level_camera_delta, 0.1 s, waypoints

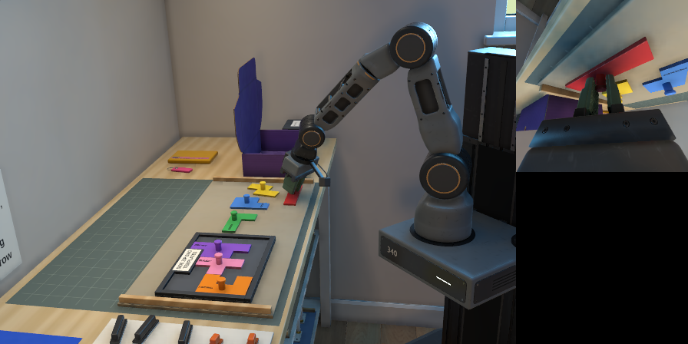R 62 594 1469, -30 91 27, -67 0 -74, 16. Base. Camera 1451, -2 35 94, 100 6 0

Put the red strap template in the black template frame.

R490470480500490500493 B500500500
